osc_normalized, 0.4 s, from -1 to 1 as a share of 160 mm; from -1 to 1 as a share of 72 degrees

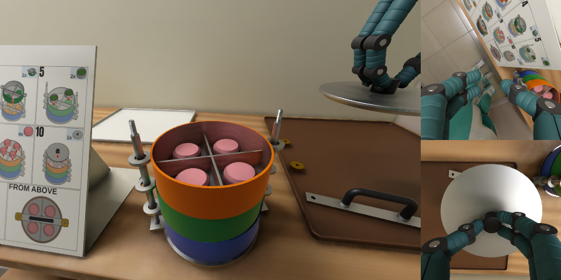R 437 -248 221, -1 -1 -100, 6 100 -1, 16, tips 0 -18 145, 12 16 146, -12 16 146. L 342 255 335, 0 0 -100, 76 -65 0, 25, tips 0 22 146, 12 -21 147, -12 -21 146. Base. Head -1 30. Camera 198 -1 261, 87 -1 -50, -1 -100 0

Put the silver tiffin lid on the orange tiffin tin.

[-0.118, 0.568, 0.115, 0.000, 0.000, 0.000, 0.98, 0.000, 0.000, 0.000, 0.000, 0.000, 0.000, 0.000, 0.000, 0.000, 0.000, 0.000, 0.000, 0.000, 0.000, 0.000, 0.59, 0.000, 0.000, 0.000, 0.000, 0.000, 0.000, 0.000, 0.000, 0.000, 0.000, 0.000, 0.000, 0.000, 0.000]
